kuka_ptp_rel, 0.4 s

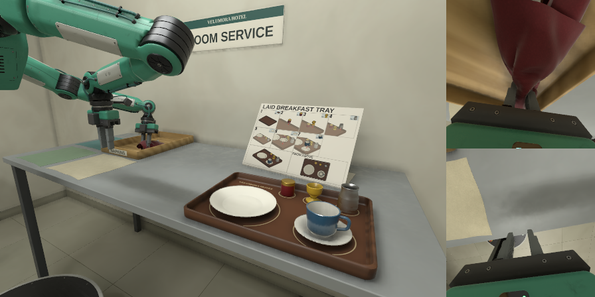R joints 58 64 -98 144 -129 81 -96, 290 -246 141, 0 -1 -100, -1 -100 1, 30. L joints 61 -1 -81 42 -101 83 59, 634 -36 34, -28 -10 -96, 30 -95 1, 18. Torso joints 788. Base. Camera -182 -993 335, 83 49 -25, 51 -86 0

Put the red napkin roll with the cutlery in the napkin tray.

R: PTP_REL {A1 -0.04, A2 0.05, A3 -0.03, A4 0.09, A5 -0.11, A6 0.00, A7 0.06}
L: PTP_REL {A1 0.05, A2 -0.02, A3 -0.07, A4 0.07, A5 -0.06, A6 0.12, A7 0.09}
L: GRIP(29.7)
